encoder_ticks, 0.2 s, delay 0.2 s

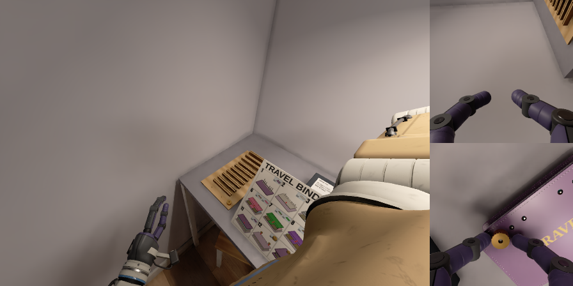R joints -36 91 -95 60 46 22 -42, -90 -726 65, 0 0 -100, -89 45 0, 24, tips 0 -21 146, 0 20 146. L joints 31 14 -95 100 42 -17 26, 369 -108 229, 66 -75 0, 0 0 -100, 24, tips 0 20 146, 0 -20 146. Torso joints 700. Base. Head -40 39. Camera 77 -60 671, 59 -50 -63, -65 -76 0
1634,3078,965,2729,2568,2302,1570,24,0,-21,146,0,20,146,2405,2205,965,3190,2523,1856,2342,24,0,20,146,0,-20,146,700,0,0,2048,1591,2492

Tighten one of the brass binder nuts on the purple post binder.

1627,3073,966,2721,2581,2300,957,24,0,-21,146,0,19,147,2405,2205,965,3190,2523,1856,2342,24,0,20,146,0,-20,146,700,0,0,2048,1592,2492
